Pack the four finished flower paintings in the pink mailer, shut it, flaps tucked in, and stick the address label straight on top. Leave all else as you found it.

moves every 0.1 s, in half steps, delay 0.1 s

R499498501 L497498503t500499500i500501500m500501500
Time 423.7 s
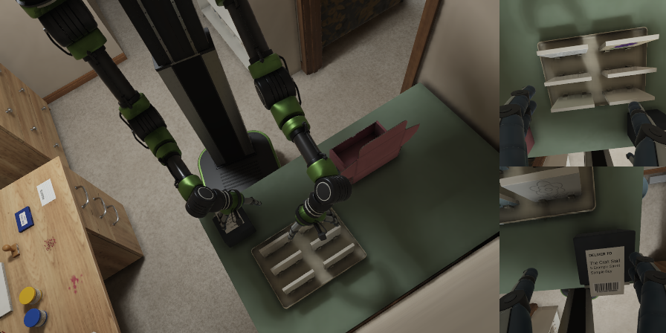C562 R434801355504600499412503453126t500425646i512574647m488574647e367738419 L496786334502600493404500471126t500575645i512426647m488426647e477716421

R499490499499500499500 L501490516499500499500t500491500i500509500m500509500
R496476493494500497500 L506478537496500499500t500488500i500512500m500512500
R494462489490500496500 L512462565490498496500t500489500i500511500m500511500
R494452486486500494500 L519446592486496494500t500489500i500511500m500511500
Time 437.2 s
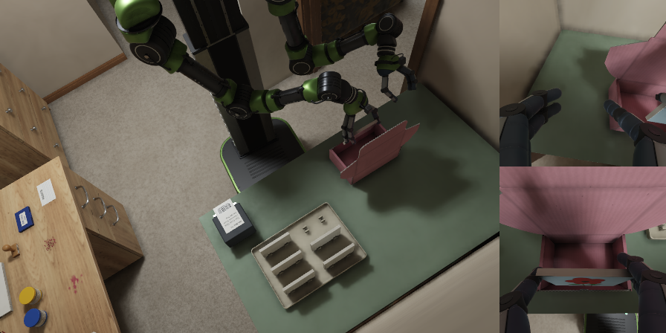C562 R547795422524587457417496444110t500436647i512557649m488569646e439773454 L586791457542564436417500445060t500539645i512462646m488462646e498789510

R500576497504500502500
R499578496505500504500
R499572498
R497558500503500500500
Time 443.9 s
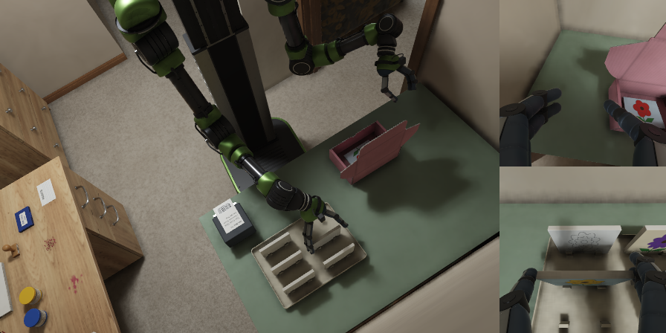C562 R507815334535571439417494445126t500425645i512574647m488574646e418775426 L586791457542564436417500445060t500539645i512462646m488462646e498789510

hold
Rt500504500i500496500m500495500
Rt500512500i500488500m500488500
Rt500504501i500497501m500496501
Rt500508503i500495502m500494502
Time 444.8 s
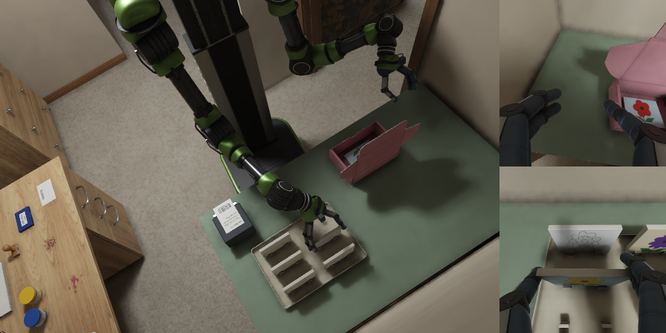C562 R507815334535571439417494445112t500436648i512559650m488569647e418775426 L586791457542564436417500445060t500539645i512462646m488462646e498789510

R495458504t500508501i500497500m500484503
R488440524
R479436552t500509501
R467442591
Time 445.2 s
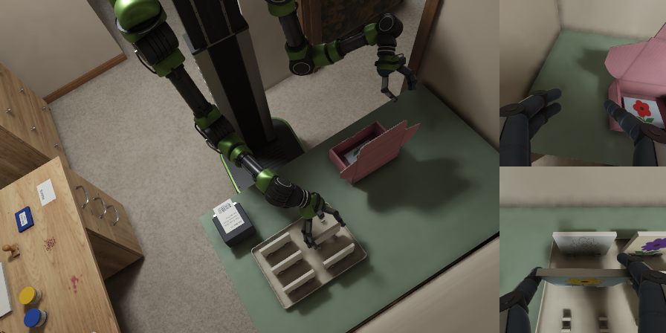C562 R505806338535571439417494445111t500435647i512557649m488568647e416777429 L586791456542564436417500445060t500539645i512462646m488462646e498789510

R459450623
R459458646503500500500
R467458654507500502500
R490458654509500505500
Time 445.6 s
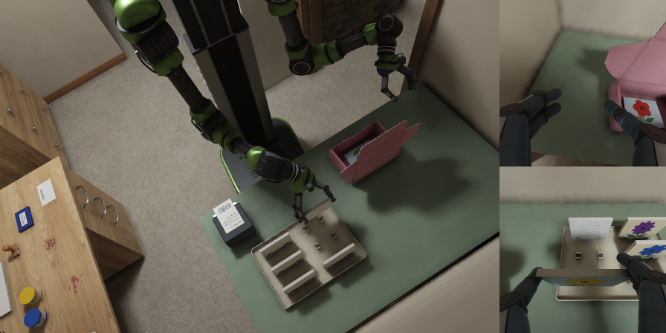C562 R499798361535572440417494445110t500436647i512557649m488569647e407785444 L586791457542564436417500445060t500539645i512462646m488462646e498789510

R516456652513500507500
R550458643515500509500
R578462634517500509500
R603468623516500508500
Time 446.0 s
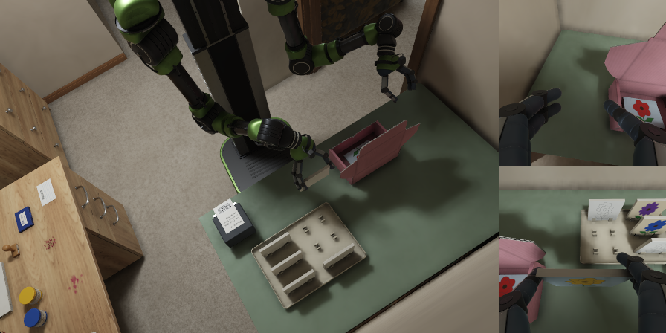C562 R506791387531578446417494444110t500436647i512557649m488569647e410786450 L586791457542564436417500445060t500539645i512462646m488462646e498789510

R616476615513500507500
R623486607513500507500
R625492603512500506500
R620502597511500504500
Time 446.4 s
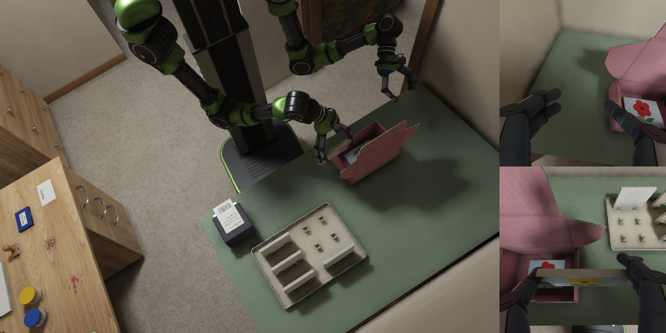C562 R528788407527584452417495445110t500436647i512557649m488569647e426780451 L586791457542564436417500445060t500539645i512462646m488462646e498789510

R611510588510500503500
R588518571507498502500
R562522551506498501500
R532518528
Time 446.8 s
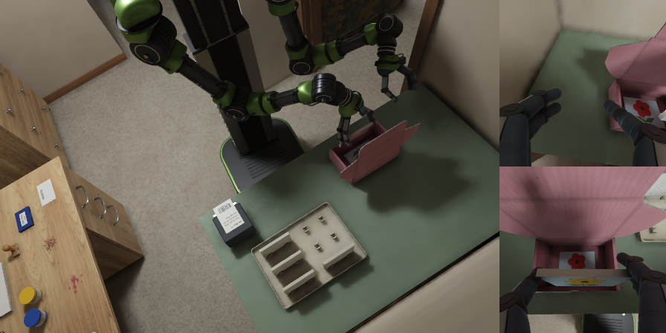C562 R545791421524586456417495444110t500436647i512557649m488569647e438773453 L586791457542564436417500445060t500539645i512462646m488462646e498789510

hold
hold
hold
hold
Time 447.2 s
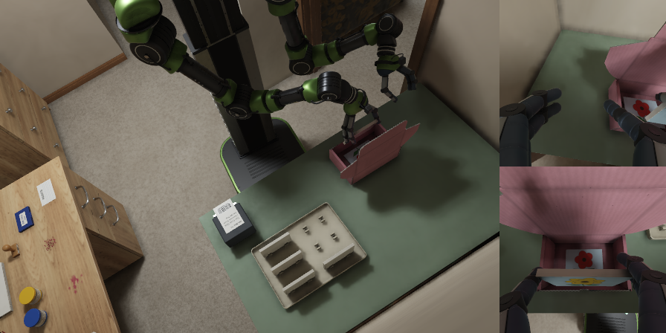C562 R547793422525587457417496444110t500436647i512557649m488569647e439773454 L586791456542564436417500445060t500539645i512462646m488462646e498789510

R499522498501500502500
R500548497504500502500
R500574497505500504500
R500582497507500502500
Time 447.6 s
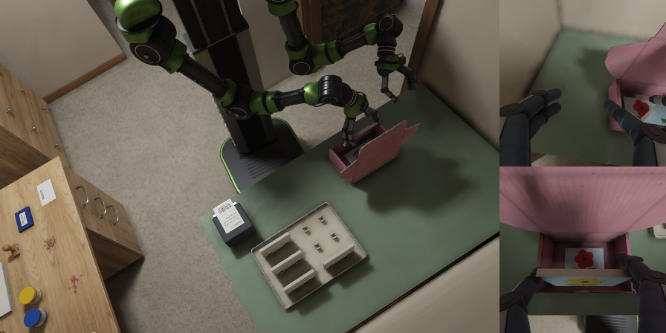C562 R548800422524588458417496444110t500436647i512557649m488569647e438773454 L586791457542564436417500445060t500539645i512462646m488462646e498789510

R499576498
R499562498503500500500
R504544492500500500500
R509532483496500498500
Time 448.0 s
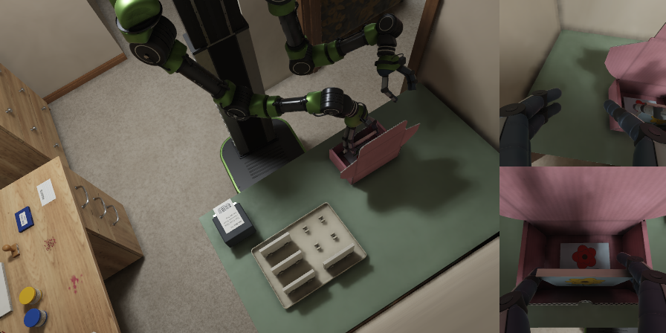C562 R548812421523589460417496444110t500436647i512557649m488569647e437774453 L586791457542564436417500445060t500539645i512462646m488462646e498789510

R514526472495500496500
R516526468494500495500
R514532466494500495500i500499500m500483503
R516536468491500495500t500510502i500497500m500481503
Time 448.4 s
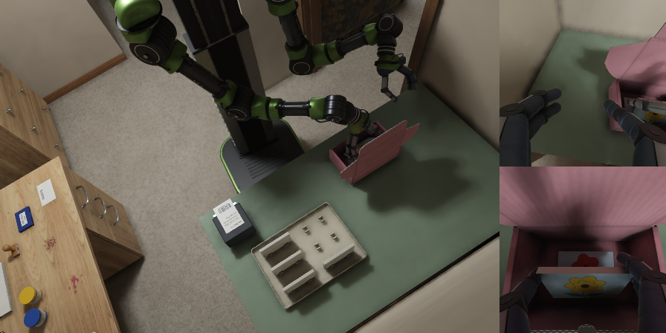C562 R551817415525587457417496444110t500436647i512557649m488568647e439772451 L586791457542564436417500445060t500539645i512462646m488462646e498789510

R515538471491500495500
R512542476492500496500
R508542481495500496500
R505542486
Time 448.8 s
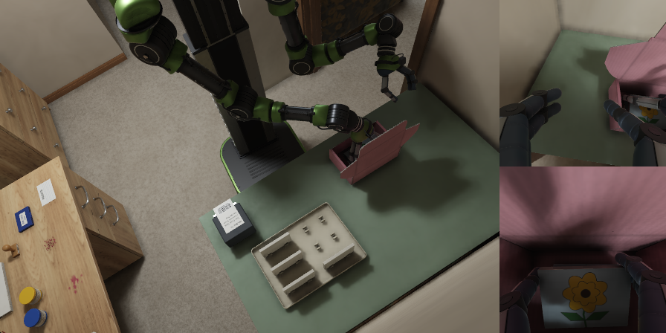C562 R554825410526584453417495445109t500436647i512554649m488568646e442770450 L586791457542564436417500445060t500539645i512462646m488462646e498789510

R501528492i500501500
hold
hold
Rm500484503
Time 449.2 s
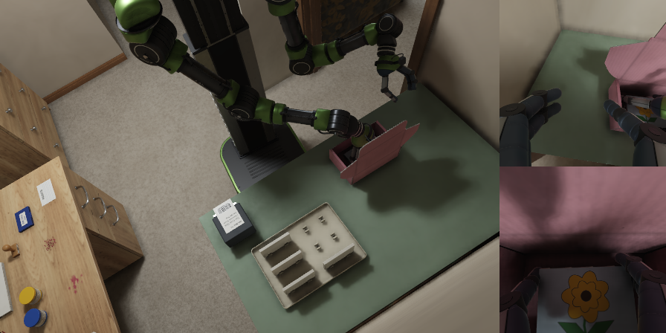C562 R555828409527584453417495445109t500436647i512555650m488568646e442769449 L586791457542564436417500445060t500539645i512462646m488462646e498789510

Rm500483504
Rt500508502m500487503
Rt500502500m500495501
R498498501t500499500m500501500
Rt500498500i500502500m500502500
Rt500497501i500504501m500503501
Rt500496501i500505501m500503501
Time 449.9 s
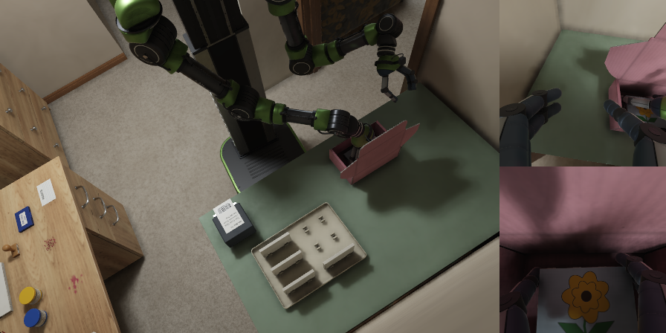C562 R555829409527584453417495445114t500433646i512557650m488571646e442769449 L586791457542564436417500445060t500539645i512462646m488462646e498789510

Rt500493500i500512499m500503501
Rt500494499i500512498
Ri500511497
Rt500498499i500507498
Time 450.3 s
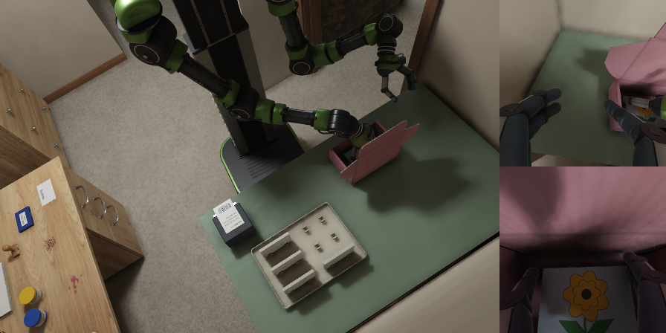C562 R555829409527584453417495444126t500426646i512569649m488575647e442770449 L586791457542564436417500445060t500539645i512462646m488462646e498789510

Ri500504498
Ri500503499
R497494500
R495478504
R493458508
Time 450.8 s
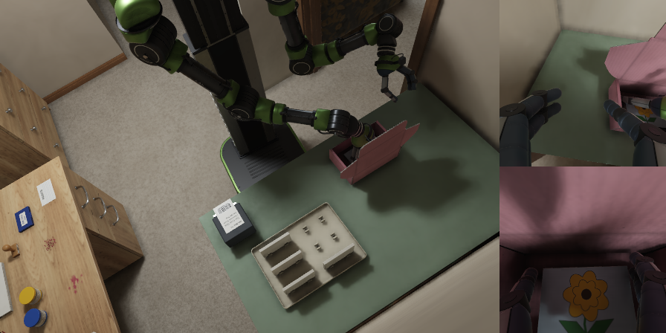C562 R555828409527584453417495444126t500425646i512574647m488574647e442770449 L586791457542564436417500445060t500539645i512462646m488462646e498789510

R491436515499500498500
R485418519
R467402526495500496500
R440394526492500496500
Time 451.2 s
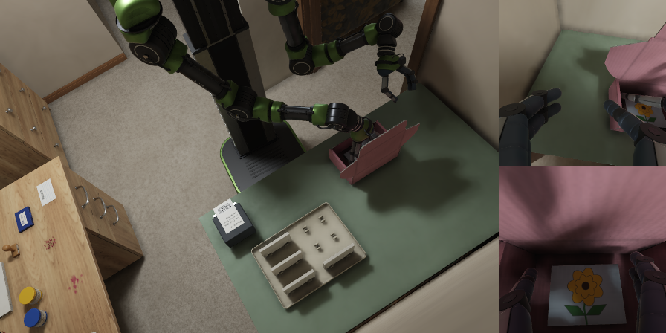C562 R553816412528583452417496444126t500425646i512574647m488574647e438773452 L586791457542564436417500445060t500539645i512462646m488462646e498789510

R405410505489500496500
R381434473489500496500
R368462440492500496500
R369480419493500498500
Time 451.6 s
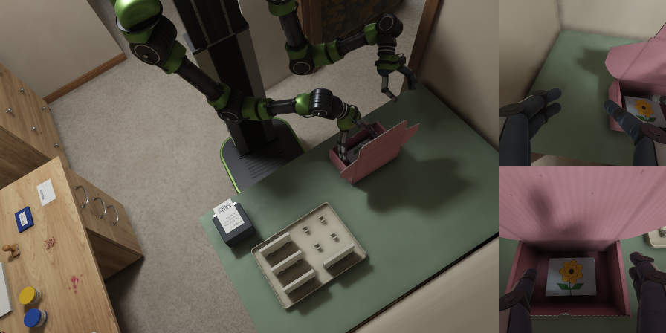C562 R537802411531580448417495444126t500425646i512574647m488574647e423782454 L586791457542564436417500445060t500539645i512462646m488462646e498789510

R375492404493500498500
R382498396493502498500
R387500390493502498500
R392502386493502498500
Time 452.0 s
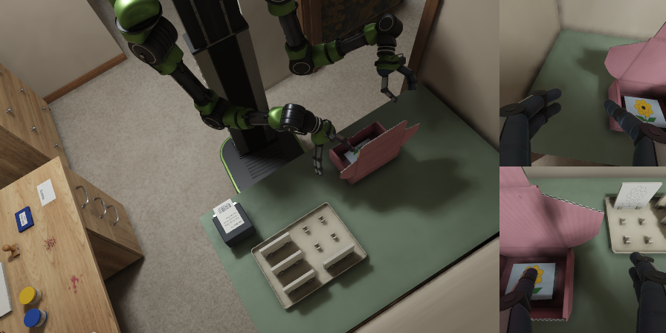C562 R515800394532577445417495444126t500425646i512574647m488574647e409786452 L586791456542564436417500445060t500539645i512462646m488462646e498789510

R397502383493500498500
R400502380
R405502377496500498500
R408502374496502498500
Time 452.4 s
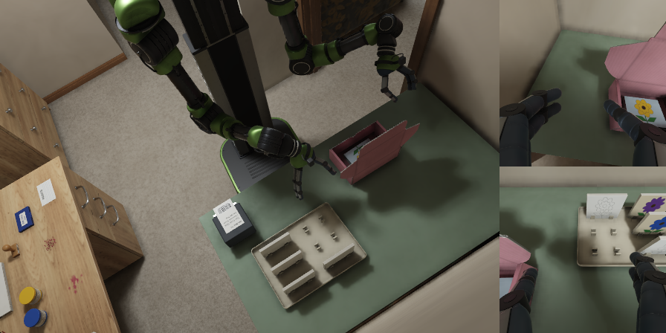C562 R497800372534575443417494444126t500425646i512574647m488574647e403787449 L586791457542564436417500445060t500539645i512462646m488462646e498789510

R413502370495502496500
R416500368493502498500
R422500366
R426500365496500498500
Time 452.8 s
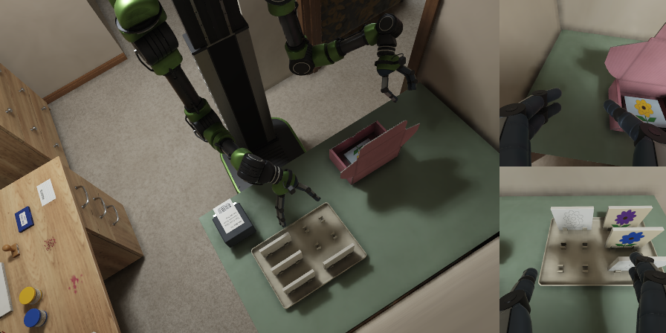C562 R482801349535572440417494445126t500425646i512574647m488574647e402785439 L586791457542564436417500445060t500539645i512462646m488462646e498789510

R437500369496500498500
R447504379
R464508401
R478512429
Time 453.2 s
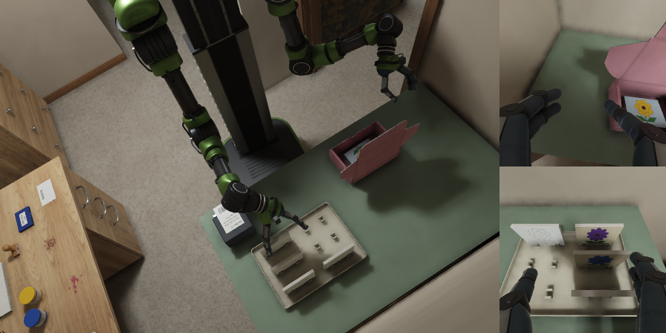C562 R471802325536571439417494445126t500425646i512574647m488574647e403779425 L586791456542564436417500445060t500539645i512462646m488462646e498789510

R489508460
hold
hold
hold
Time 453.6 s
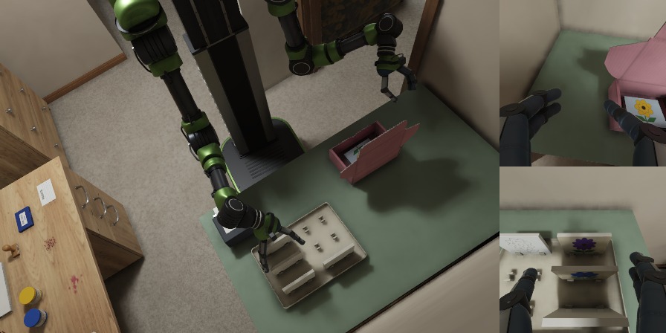C562 R470803318535571439417494445126t500425646i512574647m488574647e403777422 L586791456542564436417500445060t500539645i512462646m488462646e498789510

R502514496
R504528492
R507540487
R507542487
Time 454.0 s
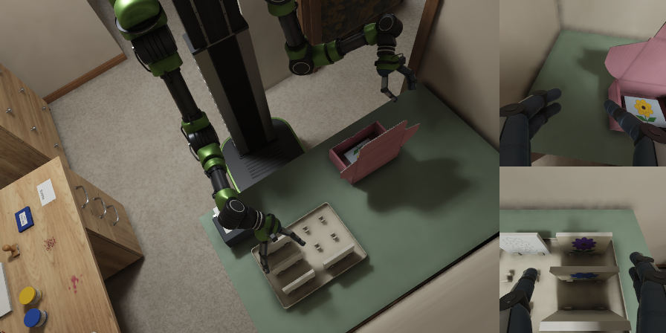C562 R470806317535571439417494445126t500425646i512574647m488574647e404777421 L586791457542564436417500445060t500539645i512462646m488462646e498789510

R507542487
R506538488
R502524493
hold
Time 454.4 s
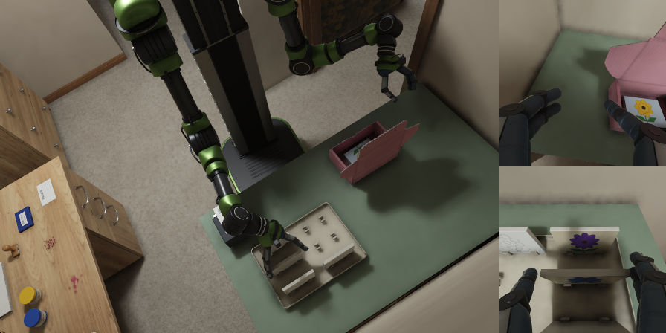C562 R472814314535571439417494445126t500425646i512574647m488574647e405775419 L586791456542564436417500445060t500539645i512462646m488462646e498789510

hold
hold
Rt500504500i500496500m500495500
Rt500512500i500488500m500488500
Rt500503502i500498501m500498501
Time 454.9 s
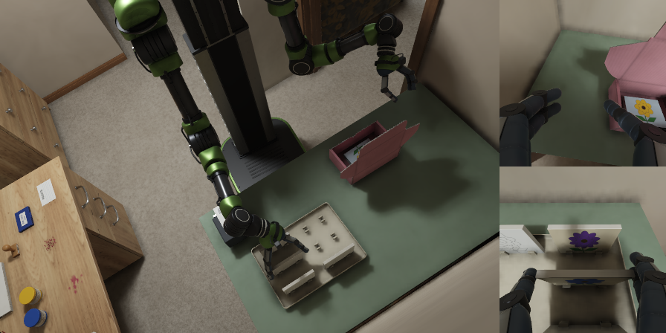C562 R472815314535571439417494445126t500427646i512572647m488571647e405776419 L586791457542564436417500445060t500539645i512462646m488462646e498789510

Rt500501499i500500499m500500499
Rt500498499i500497499m500502499
Rt500497499i500497499m500502499
Ri500496500
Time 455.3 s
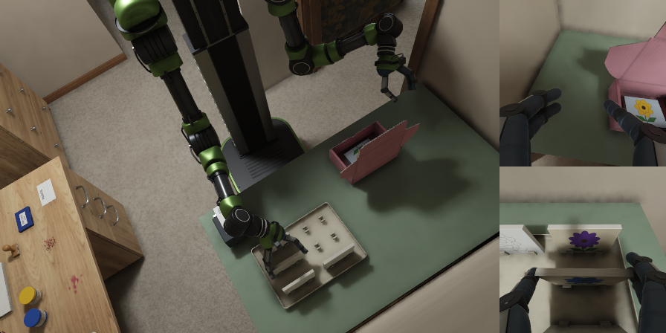C562 R472815314535571439417494445120t500430646i512566647m488569647e405776419 L586791457542564436417500445060t500539645i512462646m488462646e498789510

Rt500503501i500500501m500498501
Rt500510502i500495501m500492502
Rt500504500i500497500m500495500
Rt500499499m500499499
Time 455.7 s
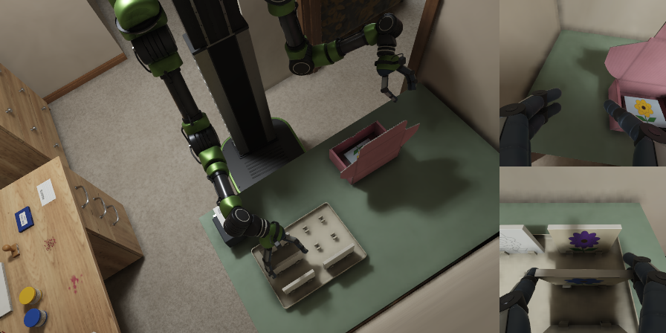C562 R472815314535571439417494445116t500433647i512563648m488568647e405776419 L586791457542564436417500445060t500539645i512462646m488462646e498789510

Rt500502501m500497501
Rt500509503i500496502m500493503
Rt500514503i500493502m500490503
R498494501m500489503
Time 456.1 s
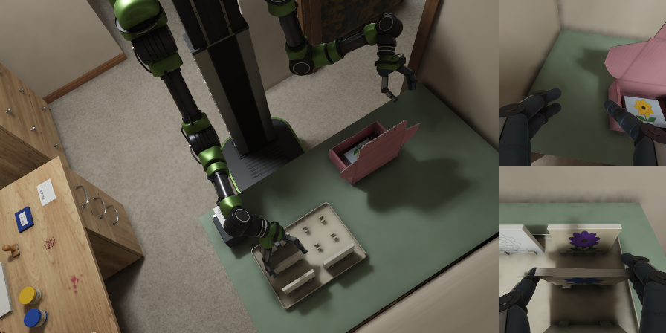C562 R472815314535571439417494445114t500434647i512560648m488568647e405776419 L586791457542564436417500445060t500539645i512462646m488462646e498789510

R498478501i500494501m500487503
R500456503i500496500m500484503
R507432512t500509501m500483503
R519414528
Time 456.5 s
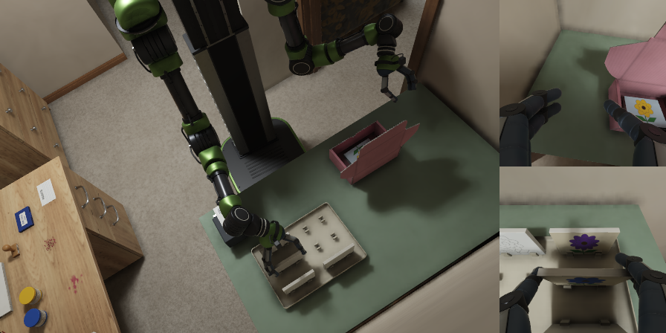C562 R472810314535571439417494445108t500437647i512553649m488569647e405776419 L586791456542564436417500445060t500539645i512462646m488462646e498789510

R537402557
R550396585
R557402610
R561414625503500500500
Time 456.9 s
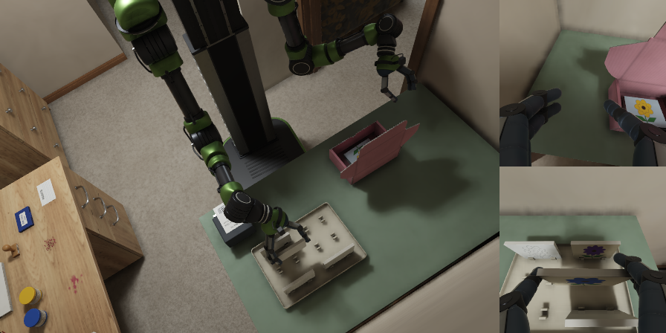C562 R479793325535571439417494445107t500436646i512552649m488569646e408778425 L586791456542564436417500445060t500539645i512462646m488462646e498789510

R562432636504500502500
R562446642507500502500
R563464646508500504500
R564474648509500505500
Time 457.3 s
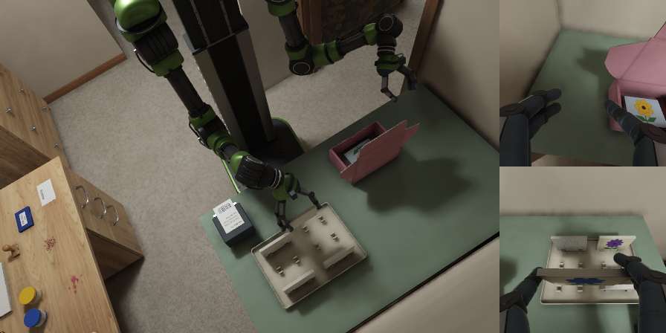C562 R491781350534573441417494445107t500436646i512552649m488569646e411781434 L586791457542564436417500445060t500539645i512462646m488462646e498789510

R568488650509500505500
R571496647509500505500
R577508645512500506500
R583514640512500506500
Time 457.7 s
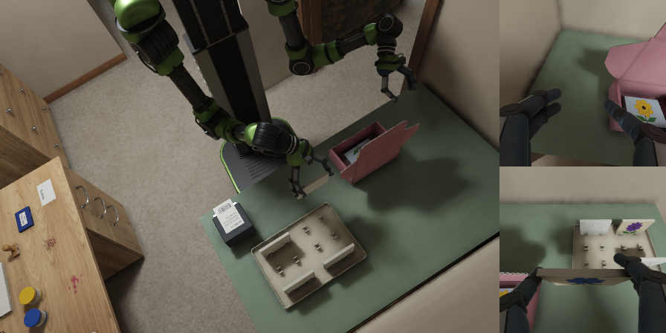C562 R503779376531577445417494445107t500436646i512552649m488569646e415783443 L586791457542564436417500445060t500539645i512462646m488462646e498789510

R590520633512498506500
R596522628511498504500
R604526622511500504500
R609528615511500504500
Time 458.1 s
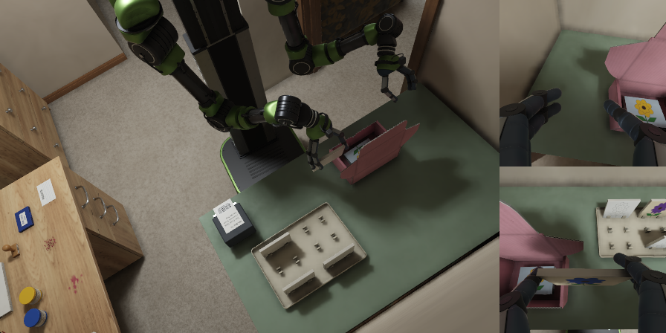C562 R520783400528582450417495444107t500436646i512552649m488569646e424781449 L586791457542564436417500445060t500539645i512462646m488462646e498789510

R612530603509500505500
R608530588508498504500
R589528566507498502500
R564526544
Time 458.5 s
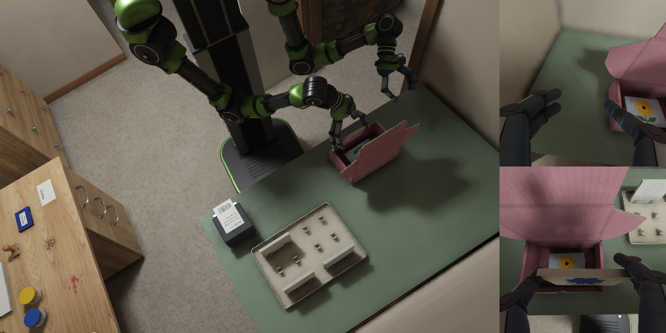C562 R541789418525586455417495444107t500436646i512552649m488569646e436774453 L586791457542564436417500445060t500539645i512462646m488462646e498789510

R534518522504500499500
R512508509
hold
hold
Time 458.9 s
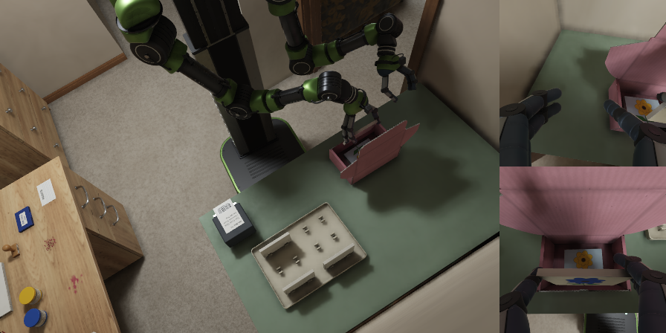C562 R547793422524587457417496444107t500436646i512552649m488569646e439773454 L586791457542564436417500445060t500539645i512462646m488462646e498789510

hold
R500522500
R500546497504500502500
R500570497505500504500
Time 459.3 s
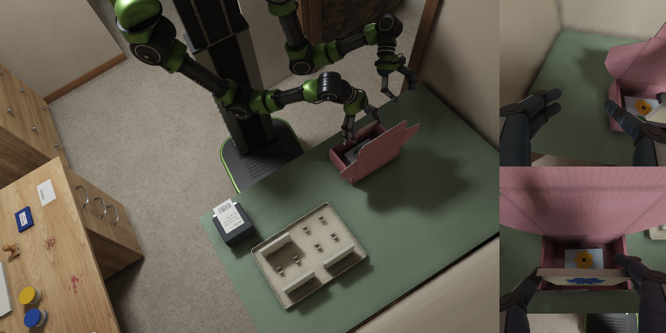C562 R547795422525587457417496444107t500436646i512552649m488569646e439773454 L586791457542564436417500445060t500539645i512462646m488462646e498789510

R499576496508500504500
R499568498i500499500m500483504
R499552498
R504536489499500498500
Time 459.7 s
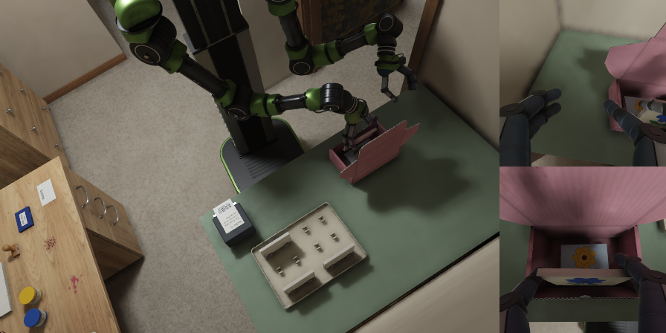C562 R548808421523589460417496444107t500436646i512552649m488569646e438774453 L586791457542564436417500445060t500539645i512462646m488462646e498789510

R510528480496500498500
R515524471495500496500
R517526467494500495500m500482504
R517532467492498496500
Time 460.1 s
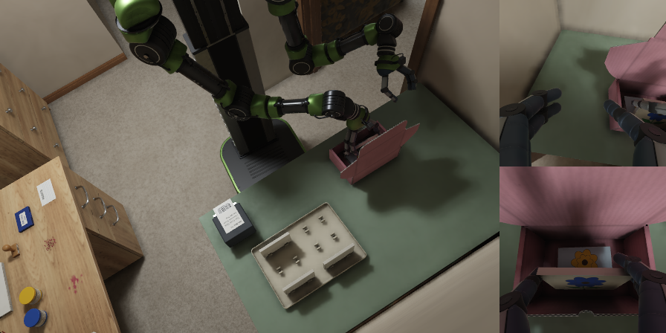C562 R550813417524588458417496444107t500437646i512552649m488569646e439772452 L586791457542564436417500445060t500539645i512462646m488462646e498789510

R514534469491500495500
R512538473491500495500
R510540477
R509542483495500496500
